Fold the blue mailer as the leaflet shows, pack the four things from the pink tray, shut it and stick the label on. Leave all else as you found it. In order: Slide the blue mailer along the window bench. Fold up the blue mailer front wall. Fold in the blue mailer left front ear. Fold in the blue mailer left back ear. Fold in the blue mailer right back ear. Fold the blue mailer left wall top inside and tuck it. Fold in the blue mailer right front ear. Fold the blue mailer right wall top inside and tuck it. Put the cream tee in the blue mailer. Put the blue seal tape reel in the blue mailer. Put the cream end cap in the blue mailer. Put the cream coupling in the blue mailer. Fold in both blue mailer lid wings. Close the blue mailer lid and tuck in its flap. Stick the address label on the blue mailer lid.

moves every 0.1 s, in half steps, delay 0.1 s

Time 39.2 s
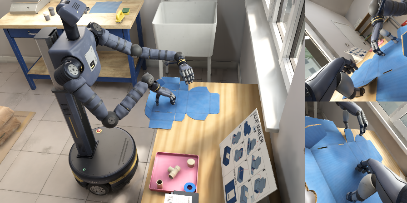C542 R493794576495600492596507526075t515501625i520590625m504592625r488593622l472594607e418770520 L530787615518574435490567573056t515489624i521417626m504418625r488417622l472416609e447758676

L497472473507502503500
Ri503508500 L496472464508502502500t500498500
Ri503509500 L497476462508502502500
L497484459510502501500
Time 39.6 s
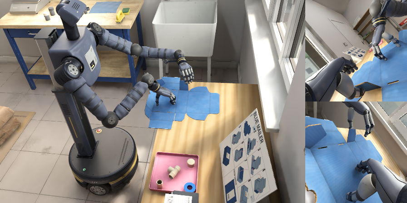C542 R493794576495600492596507526075t515501625i520590626m504592625r488593622l472594607e418770520 L529781608516578439490563577057t514489624i521417626m504418625r488417622l472416609e447757677

Ri503510499 L498492456513504501500
L498502453516504502500
Ri504510498 L497512454517504504500
Ri504511498 L496520457518506502500
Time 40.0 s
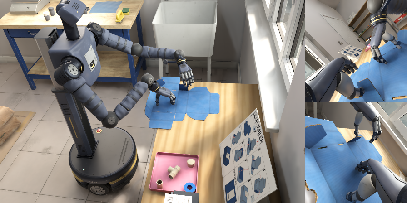C542 R493794576495600492596507526075t515501625i521590626m504592625r488593622l472594607e418770520 L527781598514584448492554584057t514489624i521417626m504418625r488417622l472416609e450755674

R500522500 L498524463517506501500t501497500
R500518500i504511498 L499526469516504502500
R503504501i503511498 L497516478517500504500e513484494
R506478501 L490490485522492507500
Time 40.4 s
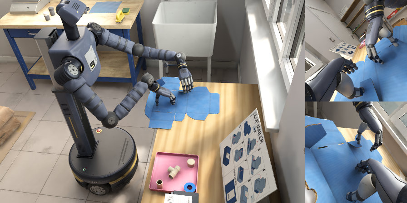C542 R493794576494599492596508526078t515501625i523597625m504592625r488593622l472594607e419770520 L526786592511591459494542591055t515487624i521417626m504418625r488417622l472416609e453752670

R508452495498496501500 L481470493525480510500t501502500i500498500m500498500r500498500l500497500
R508440483503490493500i498495501 L466468496524472508500
R508452468508482487500i497493502r500498500l500498501 L454478499520466509500t501505500i500497500m500496500r500497500l501499500
R512468452511472481500t500506500i497491502m500498500 L446492502517460508500t501505500l500499500
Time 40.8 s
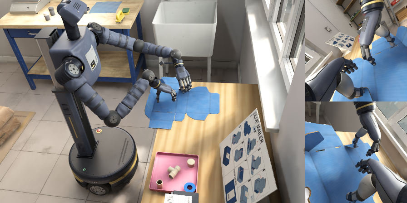C542 R495784573498600494594504533079t515501625i522597625m504592625r488592622l472594607e421767516 L519780592511597478474524593059t515490624i521415626m504416625r488415622l472413609e453748679

R515480442514466477500t500504500i499492501m500496501r500496500l500497501 L443504504514458507500t500505500i500497500m500496500r500497500l501500500
R517484441515464476500i500495500m500497500 L444512505512458507500
R515484442515464476500t500503500i500497500m500496500r500496500l500497501 L449518509512456507500t499503500i500496500m500497500r500496500l501498500
R515486442516466473500i500496500 L451528513510454505500l500498500
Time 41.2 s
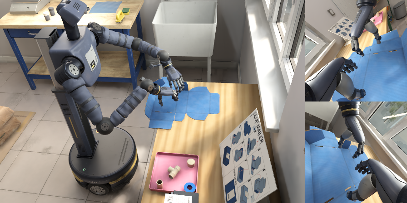C542 R499779561516598506581483556068t515506625i521589626m504588625r488588622l472591609e412764501 L507783594512599492444513582068t515495624i522412626m504412625r487411622l473412609e448750686

R518490443516468473500t500505500i500498500 L456534517509454506500t500504500i499496500m500496500r500496500l500496499
R520494446518470472500t500501500i500500499 L460538516508456505500l499496498
R522498450519472471500t500501500i500500499r500497500l500497500 L468536514507464503500
R523504451520474468500t500508500i500495500m500497500 L478534507505478504500t500501500
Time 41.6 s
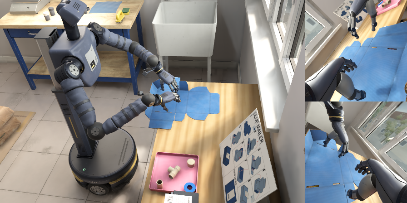C542 R504777550534591524560460569063t515509625i521587625m504586625r488586622l472588609e404762491 L498790598510600501421507561075t515498624i521408626m504408625r487408622l473409609e443758685

R524506453520476465500t500501500i500498501m500499500 L488528503502490499500
R527508456520476465500t500508500i500494501m500497500 L492516503498496487500
R526510459520476468500t500497500i500499500m500499500 L492506503496498476500
R526512464518478469500 L492504503496500472500
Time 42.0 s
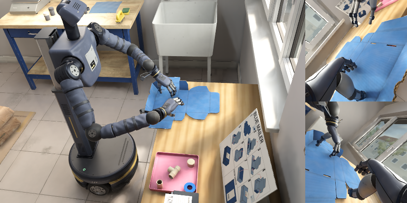C542 R510779540548576544535437569054t515514625i521582626m504584625r488584622l472586609e403765495 L497794598518598501419515557076t515499624i521408626m504408625r487408622l473410609e438761686

R524520475516482473500 L492504503496500472500
R520536494510490482500 L492504503496500472500
R516544513505496492500 L494504502496502476500
R511534528
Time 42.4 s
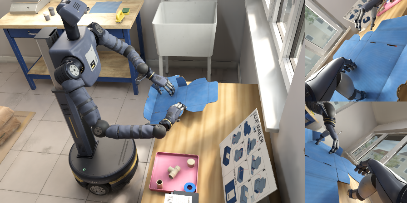C542 R514785538554564555519427566058t515510625i521583625m504584625r488584622l472586609e410768504 L496794598537593498424532556076t515499624i520408626m504408625r487408622l473410609e431765689

R510520537 Li501500499
R508510538
R507502536 L503504501501500502500
R504500528 L503504501504500509500
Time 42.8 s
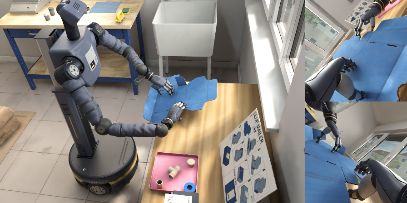C542 R516788546554564555519427566058t515510625i521583625m504584625r488584622l472586609e411769508 L496794598538593497424533556076t515499624i521408625m504408625r487408622l473410609e431765689

R504500521 L506504498506500520500
L511504498509498528500
R502500503496498505500t500501500i500499500r500495500l500495500 L511504498509498532500m501500500
R503500501493498514500t501509500i500496500m500498500r500494500l500494500 L511504498510500534500
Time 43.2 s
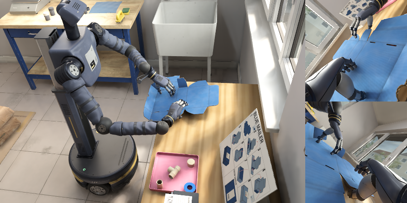C542 R517788549553566554520429567059t515509625i521583625m504584625r488583622l472585609e412769509 L496794598520598503419514557076t514499624i522408625m504408625r487408622l473410609e438762685

R506498498491498520500t501518498i500491499m500495499 L509502499508500531500i499500501
R507498500489498524500t502528495i500486498m500492499 L507504500507500526500e532478479
R507498500488498525500t501521496i500490499m500494499 L506508498507500522500
R506496498488498525500t501517495i500489498m500491499r500498500l500498500 L503516501505500516500
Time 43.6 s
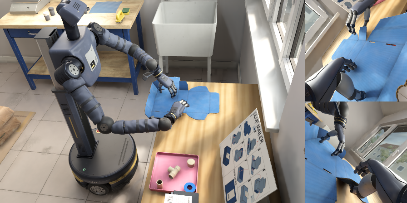C542 R517788549540577549530438573026t516532622i521570624m504576624r488578622l472580609e416764505 L497794598500600509418495557076t515499624i520408626m505408625r487408622l473410609e445758680

R506498498490498521500t499484503i500506501m500499501 L499524503507500510500
R506502498496500512500t498478504 L499526503i501499500
R504504499t499476504i500508502
Rt500486501
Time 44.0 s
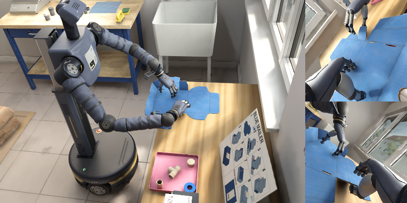C542 R518788549531583546536444575045t514515625i521575625m504575625r488576622l472578609e419761504 L497794597498600509418494557075t515499624i520409625m505408625r487408622l473410609e445757679

Rt501500500 Li502498500
Rt500507499
Li502497501
R506504501t500506499 Li502497501m499500500
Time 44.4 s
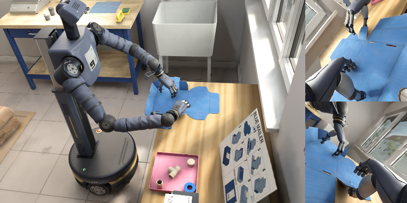C542 R518788549532583546535444575045t515516624i521575626m504575625r488576622l472578609e419761504 L497794597499600509418494557075t515499624i520409625m505408625r487408622l473410609e445758680

R507506500t500504500 Li503497501
Li503496500
Rt500502500
hold
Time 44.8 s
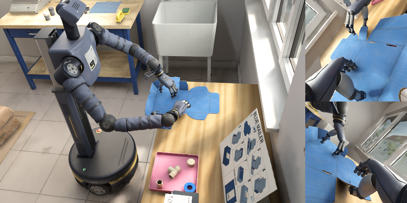C542 R518788549532583546536444575041t515519624i521575626m504575625r488576622l472578609e420761505 L498794598499600509418494557075t515499624i521409626m504408625r487408622l473410609e445758680

Ri500497500m500498500r500498500l500498500
R503502501497498502500t500503500m500499500r500493500l500493500 Li502495499
R504500502492496503500t500508499i500495499m500498500
R505498504491496504500t501516497i500492498m500497499
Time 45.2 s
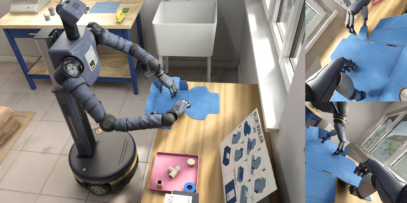C542 R518788549530584545535447577036t515522624i521572625m504574625r488571622l472573609e420760504 L497794598499600509418494557076t515499624i521409625m504408625r487408622l473410609e445758680

R505498504489496505500t502521494i500490497m500495498
R504496509484494508500t502519494i500492498m500495498
R506492517476490511500t501511496m500497499 Li503495500
R507490522472490511500t500504499
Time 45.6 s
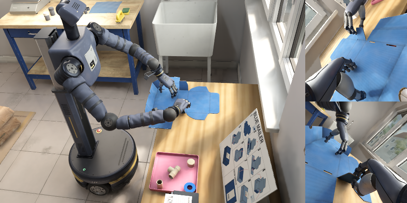C542 R518787551523591535533459585009t517542619i521561623m504568623r488570622l472571609e425756504 L497794598499600509418494557076t515499624i521409625m504408625r487408622l473410609e445758680

R508492523470490512500t500501500e537460502
R508494523470490512500t500503499i500499500 Li502494500
R508496523470490510500t501506498i500498500m500499500
R507500526470490510500
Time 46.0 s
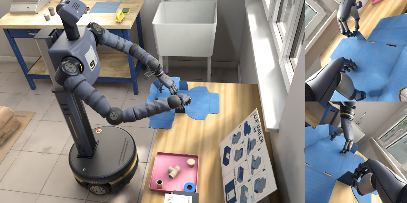C542 R518785555514598514529482594006t516543619i521560623m504568623r488569622l472571609e433748506 L497794598499600509418494557076t515499624i521409626m504408625r487408622l473410609e445758680

R507504526470490510500t501507497i499497499m500498500
R509508528469490508500t501503498i500499499m500499500
R507510526469490508500t501510496i500491497m500492499r500492500l501492500 Li502494499
R506510524471490507500t501511496i500490498
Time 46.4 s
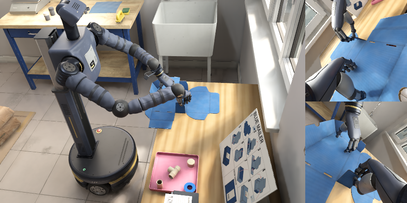C542 R519786560507599492522506597001t517546618i521559622m504565623r488568622l472569609e441741513 L497794598499600509418494557076t515499624i521408626m504408625r487408622l473410609e445758680

R507512522472490504500t502513495i499489497m500493499 Li502493499
R505510516479492504500l500498500
Rt502515493i499486495m501494499r500496500l500496500
Rt502516493i500485495
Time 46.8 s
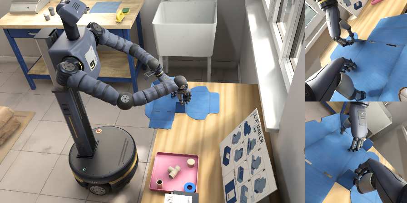C542 R519788563505597478516521596000t516547619i520559624m504560623r488561622l473563609e445737520 L497794598499600509418494557076t515499624i521408625m504408625r487408622l473409609e445758680

Rt502516492m500494498r500496500l500496500
Rt502517492i500484494m500493498r500497500l500497500
R503506501500500500500i499483493r500497500l500497500
Rt502518491m501492497
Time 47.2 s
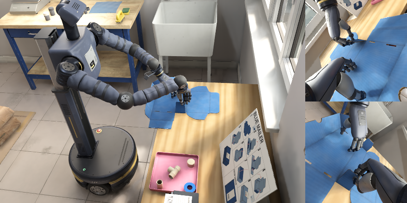C542 R520788563505597478516521596000t517547619i522558624m504559624r488556622l473558609e445737520 L497794598499600509418494557076t515499624i521408625m504408625r487408622l473409609e445758680

R503504498t502519490i498482493r500498500l500498500
R501502497499500498500
R496498501498502494500
R488494500498504487500t503520490i501481492m500491496 Li503493500
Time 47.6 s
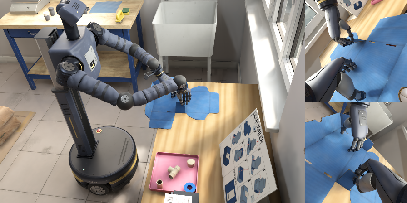C542 R519787563508597477518521596000t516547620i519558625m504559625r488554622l472556609e444738518 L497794598499600509418494557076t515499624i521408625m504408625r487408622l473409609e445758680

R481490503497506481500
R473490506495506477500
R468494506495506477500 Li502492500
R465496508495506477500t503522488m500492497r500499500l500499500
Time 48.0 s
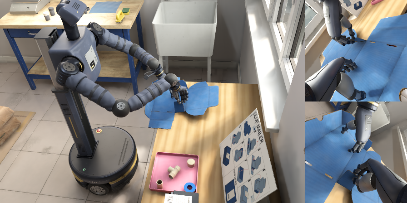C542 R515784563523593473526521594000t516546621i524557625m504558624r488554622l472556609e437743508 L497794598499600509418494557075t515499624i521410626m504408625r487408622l473409609e445758680

R464500511495504477500 Li502491499
R464504511493504478500 Li502490498
R464508511491506479500
R464514511491506479500 Li502490498
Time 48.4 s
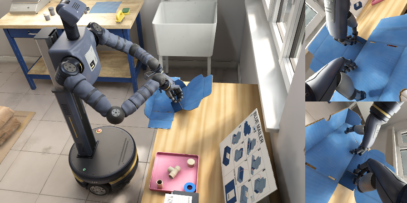C542 R509783564539586466534521591000t516546621i524558625m504557624r488553622l472555609e431747502 L497794598499600509418494557075t515499624i521409626m504408625r487408622l473409609e445758680

R463518512492506481500e474518486 Li502490498
R464524511492506481500t505523488i496480491m501494498 Li502490498
R467528512490504480500
R469534511490504480500 Li501490499
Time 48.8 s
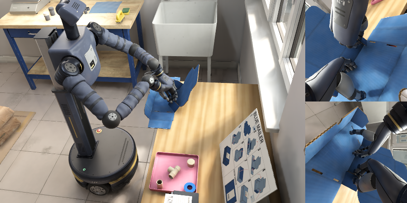C542 R502784566551575458543520588000t517546621i525558626m504556624r488553622l472555609e425751499 L497794598499600509418494557076t515499624i521408625m504408625r487408622l473409609e445757680

R473538510489506483500i495478490m500497499
R481532508493504490500
hold
R501514502499500503500
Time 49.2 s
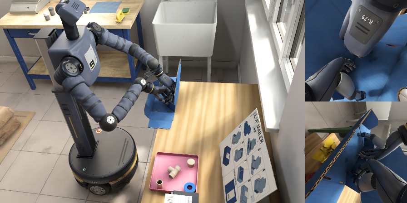C542 R498787567558567453547520586000t517547621i520560626m504555624r488553622l472555609e421756500 L497794598499600509418494557076t515499624i521408625m504408625r487408622l473409609e445758680

hold
hold
L503516501
L503502501i502491499
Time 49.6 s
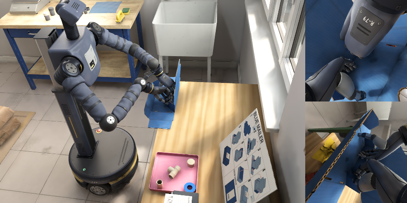C542 R498787567558566452548520586000t517547621i520560626m504555624r488553622l472555609e421756500 L497794598498600509418493557077t515499624i521407625m504408625r487408622l473409609e445757680

L504478499
L506446498t500502500i501495499m500498500r500498500l500495498
L504426499i499504501
L505424504500498500500t500501500i499507501r500497500
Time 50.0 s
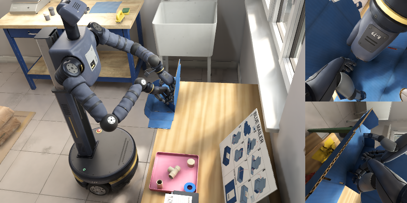C542 R498788567557567453547520586000t517547621i519560626m504555624r488553622l472555609e422756500 L497784598496599511418490557083t515500624i522399624m504406625r487406622l473407608e449754678

Rt503521488i500476489m500499500 L502438525493494500500i499507501r500499500l499498499
L494454554486486500500t500498500i499503500m500502500r500501500l499500500
L487470580481480500500t500497500i499501500m500501500r500502500
L484482596476476499500t500499500i500501500r500500499
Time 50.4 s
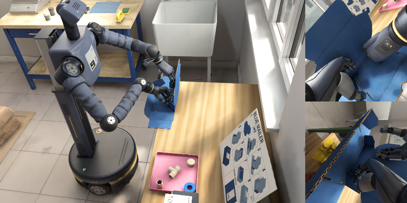C542 R498787567558567453548520586000t518547621i522560626m504555624r488553622l472555609e422756500 L496773608496600502413496550077t515499624i521406625m504407625r488406622l473408608e446752688

L483490602471472500500i500502500m500501500r500501500
L483494602471472500500t500498500m500502500r500502500l499500500
L483506592470472498500t500497500m500501500r500503500l499500500e407480596
R500512500 L482520579470470498500t500499500i500502500m500501500r500501500l500499500
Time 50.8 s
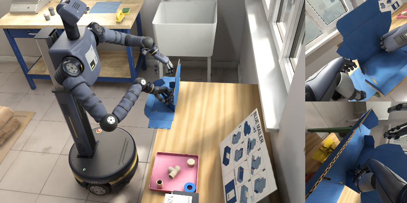C542 R498787567558567453548520586000t518546621i523560626m504555624r488553622l472555609e422756500 L492771629499598479405506530074t515497624i521408625m504408625r488408622l472410609e427750711

L482536567470470498500t500497500i500503500m500501500r500501500
L480548558470468498500t500499500i500502500r500501500l500501500
L480556554468468499500t500497500i500502500r500504500
L481558551467468497500t500493500i500504500m500503500r500506500l500504501
